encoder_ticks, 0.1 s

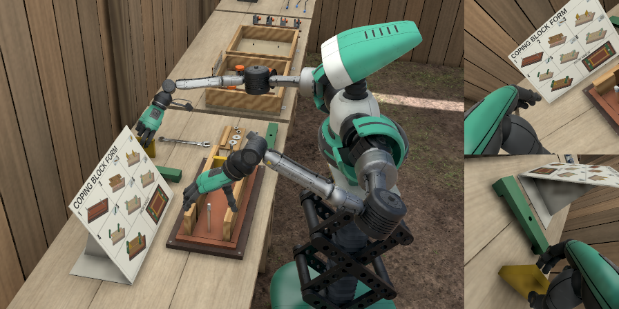R joints 87 29 -80 33 117 -57 -96, 730 -262 72, 43 -9 -90, 20 98 -1, 36, tips 15 21 124, 24 72 125, 6 72 126, -10 40 66, -21 39 59. L joints 122 82 -93 104 94 -74 8, 497 374 281, 0 0 -100, -97 25 0, 96, tips 15 12 123, 21 -106 124, 4 -106 125, -13 -107 122, -28 -104 102. Torso joints 250. Base. Camera 526 1413 1148, -6 -82 -56, -100 6 3
3036,2379,1134,2421,3378,1405,953,36,15,21,124,24,72,125,6,72,126,-10,40,66,-21,39,59,3440,2983,989,3226,3116,1205,2140,96,15,12,123,21,-106,124,4,-106,125,-13,-107,122,-28,-104,102,250,0,0,2048

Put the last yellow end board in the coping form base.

3030,2373,1138,2411,3379,1407,945,36,15,21,124,24,72,125,6,73,126,-10,40,66,-21,39,58,3440,2983,989,3226,3116,1205,2140,96,15,12,123,21,-106,124,4,-106,125,-13,-107,122,-28,-104,102,250,0,0,2048
